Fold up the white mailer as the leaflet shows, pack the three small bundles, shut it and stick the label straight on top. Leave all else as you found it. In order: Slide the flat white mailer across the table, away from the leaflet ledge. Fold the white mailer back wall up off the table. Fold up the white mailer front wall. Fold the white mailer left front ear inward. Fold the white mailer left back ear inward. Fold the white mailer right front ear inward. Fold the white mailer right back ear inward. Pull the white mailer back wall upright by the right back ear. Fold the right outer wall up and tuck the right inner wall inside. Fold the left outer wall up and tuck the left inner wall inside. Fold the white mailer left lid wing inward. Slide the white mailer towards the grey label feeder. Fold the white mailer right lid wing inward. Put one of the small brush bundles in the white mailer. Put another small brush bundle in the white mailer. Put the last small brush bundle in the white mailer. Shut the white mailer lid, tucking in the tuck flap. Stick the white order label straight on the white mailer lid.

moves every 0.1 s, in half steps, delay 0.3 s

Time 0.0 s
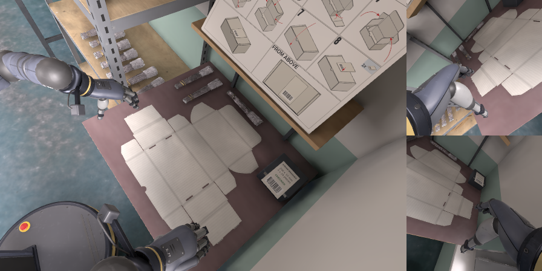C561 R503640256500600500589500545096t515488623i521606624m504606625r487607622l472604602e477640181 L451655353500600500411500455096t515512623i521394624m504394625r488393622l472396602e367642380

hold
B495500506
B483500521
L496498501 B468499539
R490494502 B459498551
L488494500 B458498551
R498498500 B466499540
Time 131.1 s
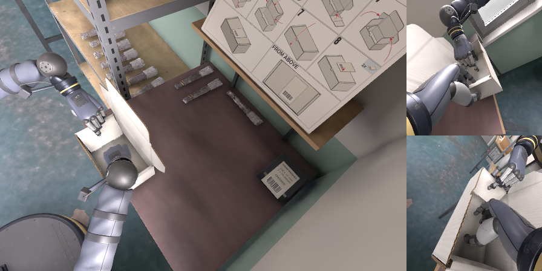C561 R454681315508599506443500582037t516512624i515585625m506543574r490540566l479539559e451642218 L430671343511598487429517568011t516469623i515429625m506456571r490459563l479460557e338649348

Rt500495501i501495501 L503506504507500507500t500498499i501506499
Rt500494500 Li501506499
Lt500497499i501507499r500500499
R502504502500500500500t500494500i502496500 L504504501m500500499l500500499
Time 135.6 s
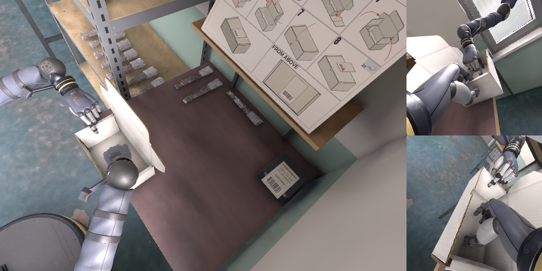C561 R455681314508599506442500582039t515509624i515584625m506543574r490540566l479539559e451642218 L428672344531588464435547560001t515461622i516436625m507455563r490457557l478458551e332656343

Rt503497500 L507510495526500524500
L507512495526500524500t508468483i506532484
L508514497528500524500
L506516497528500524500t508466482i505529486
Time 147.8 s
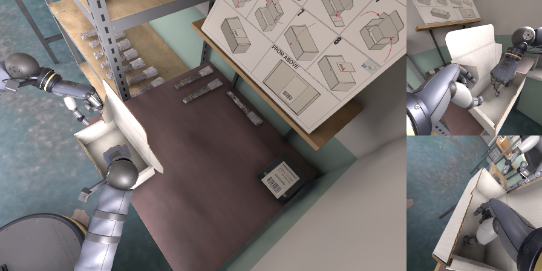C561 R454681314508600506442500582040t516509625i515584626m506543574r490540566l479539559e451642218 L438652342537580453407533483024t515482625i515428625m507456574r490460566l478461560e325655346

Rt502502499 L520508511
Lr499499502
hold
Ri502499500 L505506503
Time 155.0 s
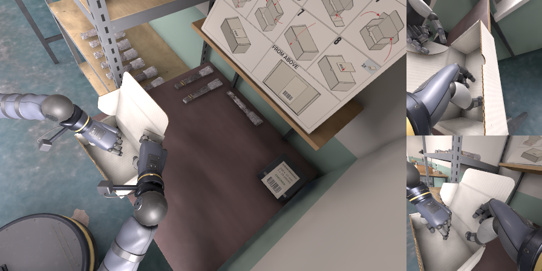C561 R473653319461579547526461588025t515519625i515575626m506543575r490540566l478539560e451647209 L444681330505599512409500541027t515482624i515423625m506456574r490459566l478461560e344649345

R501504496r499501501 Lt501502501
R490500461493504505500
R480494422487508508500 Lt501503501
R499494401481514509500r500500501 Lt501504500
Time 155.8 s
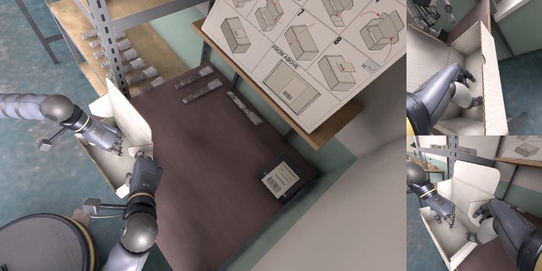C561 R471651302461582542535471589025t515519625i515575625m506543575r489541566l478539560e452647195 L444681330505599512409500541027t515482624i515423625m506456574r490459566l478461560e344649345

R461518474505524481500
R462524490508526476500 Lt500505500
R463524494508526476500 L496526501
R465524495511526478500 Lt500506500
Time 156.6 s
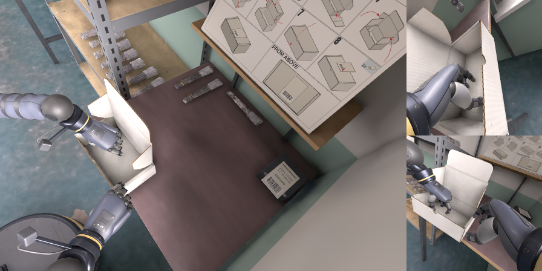C561 R458657285499585552558458570025t515519625i515575625m506543575r490540566l479539559e440654167 L444681330506599512409500541029t515484624i515423626m506456574r490459566l478461560e344649345

R467524495510528474500
R467524495508528474500 L498520498t500496500i500502500l501500499
R469522495508528476500 Lt501489499i501509499m501500497r500500497l501499498
R477518497507520481500 Lt501482498i502516498l501500497
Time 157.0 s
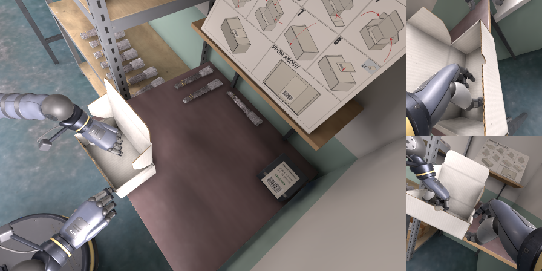C561 R451661284521580556562444556025t515519625i515575625m506543575r490540566l479539559e427666168 L444681330505599512409500541031t515485624i515422625m506456574r490459566l478461560e344649345

R486514500504512487500 L496518501t501481497i502517498m500500497r500500497l501500497
R494506501501506494500 Lt502488498i502512498m500500497r500500497l501500497
Lt501499500i501502500m500500497r500500497
Lt499515502i499488502m500500502r500500502l500500502
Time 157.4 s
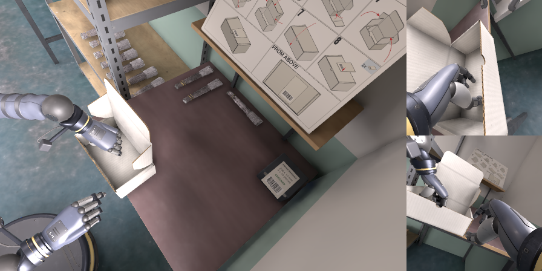C561 R446665282544571555560431541025t515519625i515575625m506543575r490540566l479539559e401678171 L444681329505599512409499542014t515473623i516431624m507456571r490459563l479461557e344649345

Lt499516502i499486502m500500502r500501503
R502502502 Lt499516502i499485502m500500502
Lt500512501i499485501m500500502r500500502l500500502
R504504501 Lt501510501i499485502m500500503
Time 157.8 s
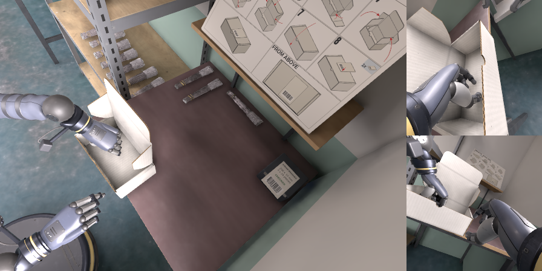C561 R445665282545570555560431540025t515519625i515575625m506543575r490540566l479539559e400679171 L444681329505599512409500542016t515475623i516431624m506456570r490460563l479461557e344649345

R504504501 Li499485501
Ll500500501
Lt501501500i500485501
Lt501500500
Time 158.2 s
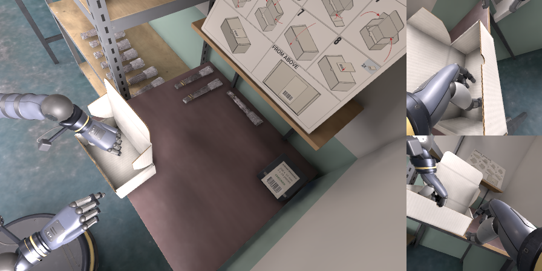C561 R445665282545570555560431540025t515519625i515575625m506543575r490540566l479539559e401679171 L443681329505599512409500542032t515488625i515426625m506456574r490460566l479461559e344649345

Lt501499500
Lt500497500 B503500497
Lt500497500i501496500 B511500490
Lt500496500i501496500 B523500479
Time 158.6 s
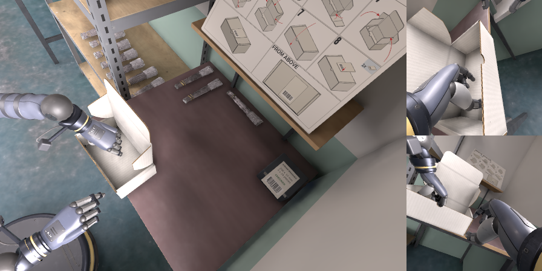C561 R445665282545570555560431540025t515519625i515575625m506543575r490540566l479539559e401679171 L444681330506599512409500542036t515489625i514418626m506456574r490460566l479461560e344649345

R509506503 L508520501t500496500i500496500 B536499467
R511506502 Lt499495500i500497500 B546498457
B554498451
Lt499494500i500495500 B560497448
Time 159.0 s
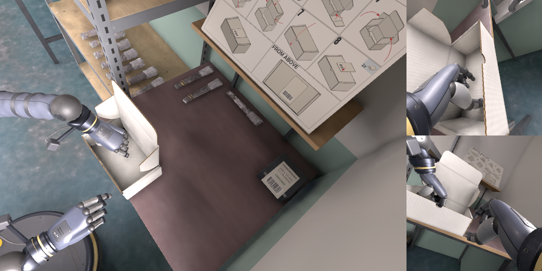C561 R452664282547570553561430538025t515519625i515575625m506543575r490540566l479539559e403679172 L452681329506599512411500545035t516488625i515419626m506456574r490460566l479461560e350650348

L502520500 B563497445
R506504499500502502500 Lt500494499 B563497444
Lt500494499 B561497446
R502502500500500500500 Lt500494499 B557497449
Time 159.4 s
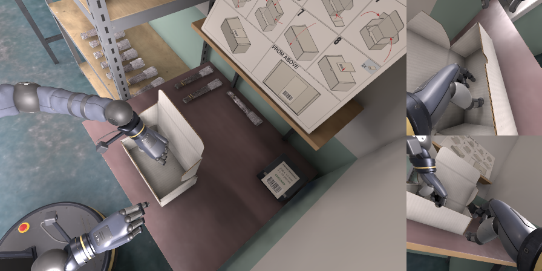C561 R480665276555570545566430528025t515519625i515575625m506543575r490540566l479539559e413678176 L487681323507599511419500559031t515486625i515423625m506456574r490460566l479461560e387649357

B550498457
Lt500498500 B541498465
Lt500499500 B530499474
L496518503t500500501 B518499485
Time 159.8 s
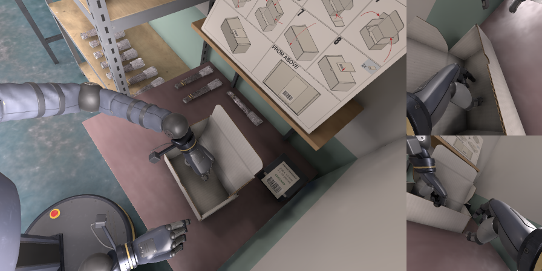C561 R508665266561571535570431516025t515519625i515575625m506543575r490540566l479539559e425679178 L523681311509599509429500571026t515481624i515424625m506456574r490460566l479461560e430649361

R500500502 Li500491501
Lt501501500i499491501
Lt501501500
Lt501503500
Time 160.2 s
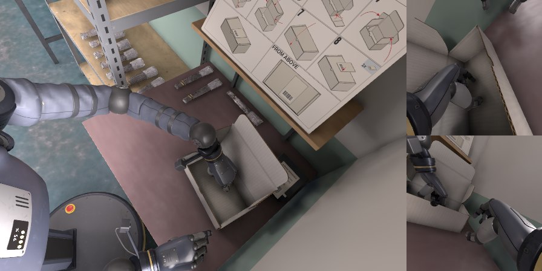C561 R520665261564571531571431512025t515519625i515575625m506543575r490540566l479539559e432679178 L538681304509599508435500576027t514482624i515423625m506456574r490460566l479461560e452649360

hold
Lt502504501i501496501
hold
Li501496501
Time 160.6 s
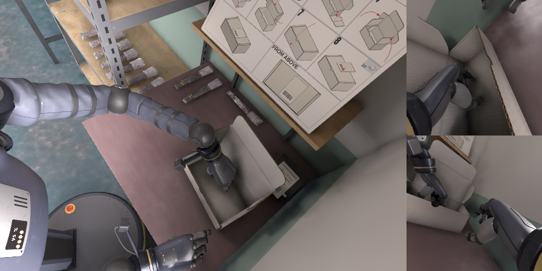C561 R519665261564570531571431512025t515519625i515575625m506543575r490540566l479539559e432679179 L537681305510599508434500575027t514481624i514421625m506456574r490460566l479461560e452649360

Lt501505500i501497500
hold
R502500502 L502500500500500500500i501497500
R502488502e500486500 L502488502t501504500e500486500
R502470500e500468500 L502472500t500501500i500499500e500468500
R500456498e500458500 L500456500t500499500i500503500e502456500
R498452498e502458500 L498450500t499498500i499504499e502456500
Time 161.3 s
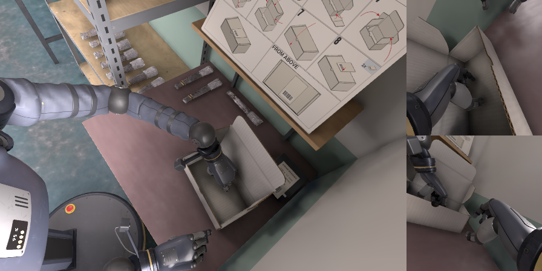C561 R520664261563571531571431512025t515519625i515575625m506543575r490540566l479539559e433678179 L537680305510599508434500575033t516486624i515419626m506456574r490460566l479461560e452649360

R500454500e502458502 L498452500e502458500
R500464502e498458500 L500462500i500502500e500460500
R500478500e494468499 L500478500e498470498
hold
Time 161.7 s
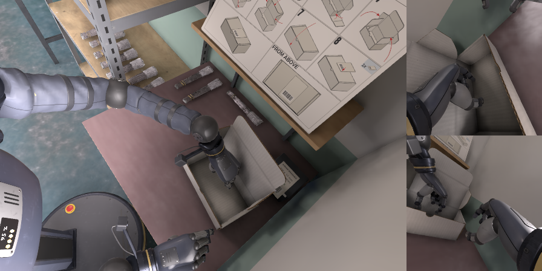C561 R520654261564571531571431512025t515519625i515575625m506543575r490540566l479539559e433669179 L537670305510599508434500575030t515484624i515422625m506456574r490460566l479461560e452639360

hold
hold
hold
hold
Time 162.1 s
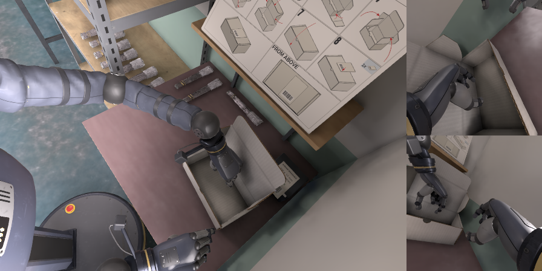C561 R520651261564571531571431512025t515519625i515575625m506543575r490540566l479539559e432664179 L537667305510599508434500575029t515484624i515423626m506456574r490460566l479461560e452635360

L475478480502484500500
L449460461504468499500
L437454461502462498500
L437460475500462498500
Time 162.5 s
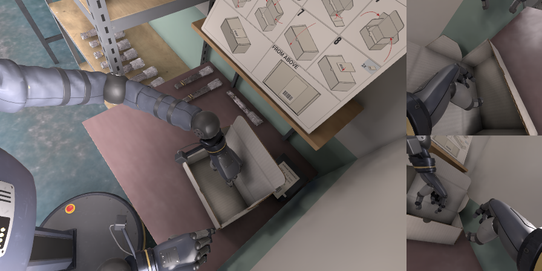C561 R520651261564571531571431512025t515519625i515575625m506543575r490540566l479539559e432665179 L537667305510599509433500574029t515484624i515423626m506456574r490460566l479461560e452635360

L438472504493462497500
L440484530487464494500
L443496547485466492500
L448502555485468492500
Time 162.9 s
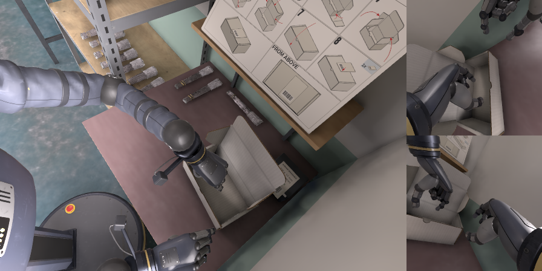C561 R520651261564571531571431512025t515519625i515575625m506543575r490540566l479539559e432665179 L523658298509599512415501553029t515484624i515423626m506456574r490460566l479461560e449638360

L459506559483468493500
R500500500 L468510564483466495500
L477516570485466494500
L487520575485466494500
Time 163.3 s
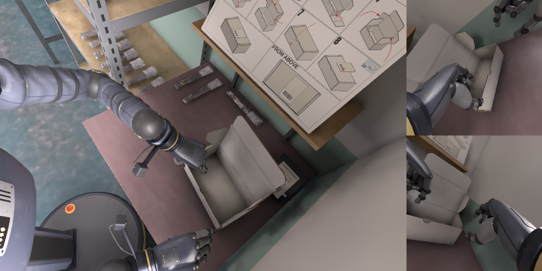C561 R520651261564571531571431512025t515519625i515575625m506543575r490540566l479539559e432665179 L511657310514599501404513525029t515484624i515423626m506456574r490460566l479461560e430643370

L503524581485466494500
L518526586485466494500
L536530589487466496500
L551528591489468496500
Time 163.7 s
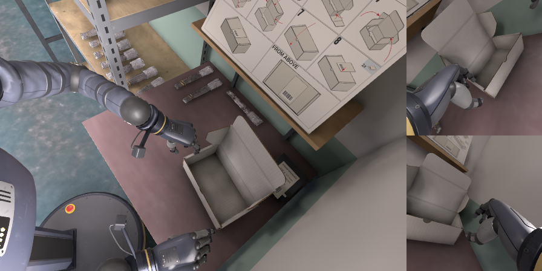C561 R520651261564571531571431512025t515519625i515575625m506543575r490540566l479539559e432665179 L508661326519598493402519498029t515484624i515423626m506456574r490460566l479461560e414644376

L562524587491470497500
L570522582493472497500
L577518577495476497500
L582514572498478498500
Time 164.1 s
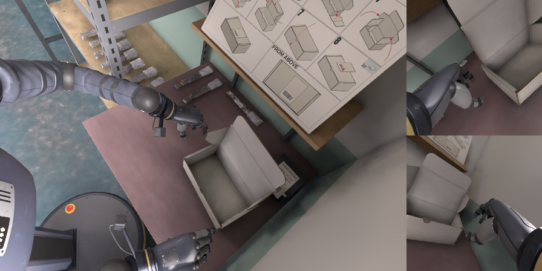C561 R520651261564571531571431512025t515519625i515575625m506543575r490540566l479539559e432665179 L516666343523597490405520475029t515484624i515423626m506456574r490460566l479461560e410644376

L586510569498480498500
L589510565498482498500e574490480
L591508563500482498500e579482477
L591506563500482498500
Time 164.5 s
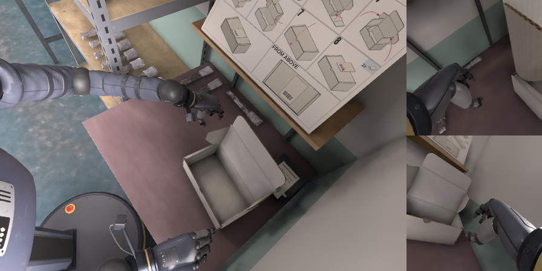C561 R520651261564571531571431512025t515519625i515575625m506543575r490540566l479539559e432665179 L536670362526596490412520456029t515484624i515423626m506456574r490460566l479461560e423645371

L593504560500484498500
L590504557502486498500
L569502542502488500500
L542498524502492500500
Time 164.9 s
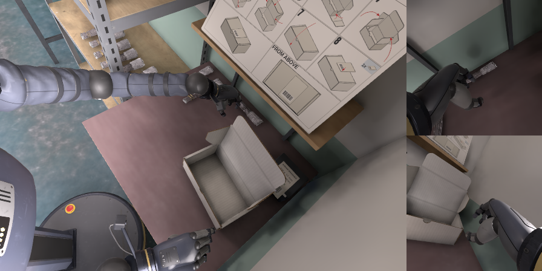C561 R520651261564571531571431512025t515519625i515575625m506543575r490540566l479539559e432665179 L555672377528596492419519445029t515484624i515423626m506456574r490460566l479461560e441640366

L520496511
hold
hold
L502500498
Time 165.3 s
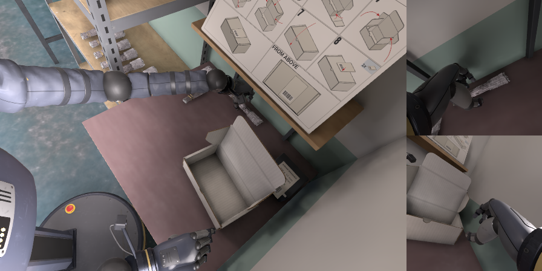C561 R520651261564571531571431512025t515519625i515575625m506543575r490540566l479539559e432665179 L566673383529596494423520440029t515484624i515423626m506456574r490460566l479461560e452634361

hold
L502502500
L511518502495496509500
L519536505488492516500
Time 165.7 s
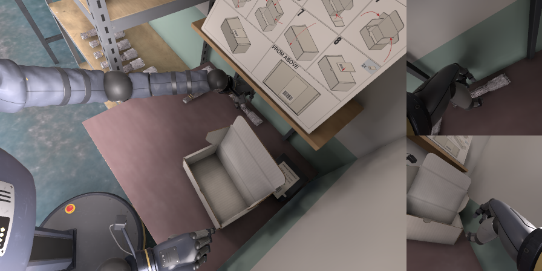C561 R520651261564571531571431512025t515519625i515575625m506543575r490540566l479539559e432665179 L566673383529596495423520440029t515484624i515423626m506456574r490460566l479461560e453634361

L516538501492492513500
L508534499t500497500i500502500
L502526498t500495499i500505499l500500499
L498518500500500500500t500498500i500501500l501500500
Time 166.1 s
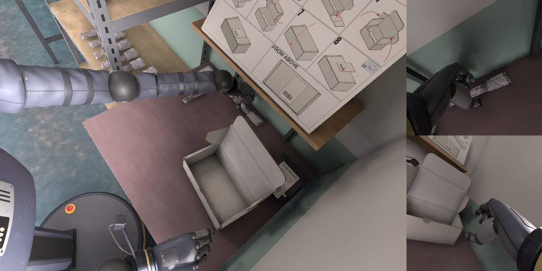C561 R520651261564571531571431512025t515519625i515575625m506543575r490540566l479539559e432665179 L569679384522597490424511436029t515484624i515423626m506456574r490460566l479461560e461628356

L498520500t500496500i500505500
L500518502t500496500
L500518502i500505500
Lt500496500i500503500
